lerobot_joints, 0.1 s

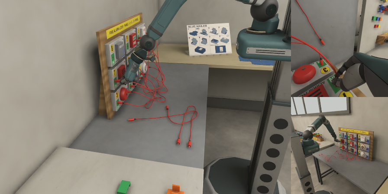R joints -29 58 86 -2 -98, 672 297 1007, 77 -26 -58, -13 83 -54, 0, tips 17 38 124, 18 54 124, 6 44 64. Torso joints 835. Base. Camera 157 1236 1442, 34 -83 -45, -93 -36 -4
{"j1.pos": -28.8, "j2.pos": 58.5, "j3.pos": 85.7, "j4.pos": -1.8, "j5.pos": -97.6, "grip.pos": 0, "thumb_x.pos": 17.5, "thumb_y.pos": 37.7, "thumb_z.pos": 123.5, "index_x.pos": 17.7, "index_y.pos": 54.0, "index_z.pos": 124.4, "middle_x.pos": 6.5, "middle_y.pos": 44.2, "middle_z.pos": 63.8, "t1.pos": 834.8, "forward.pos": 0.0, "left.pos": 0.0, "turn_left.pos": 0.0}

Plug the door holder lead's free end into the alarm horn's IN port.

{"j1.pos": -28.5, "j2.pos": 59.3, "j3.pos": 83.9, "j4.pos": -1.6, "j5.pos": -97.8, "grip.pos": 0, "thumb_x.pos": 16.6, "thumb_y.pos": 50.2, "thumb_z.pos": 119.3, "index_x.pos": 18.6, "index_y.pos": 42.5, "index_z.pos": 120.4, "middle_x.pos": 6.5, "middle_y.pos": 44.6, "middle_z.pos": 63.0, "t1.pos": 835.0, "forward.pos": 0.0, "left.pos": 0.0, "turn_left.pos": 0.0}
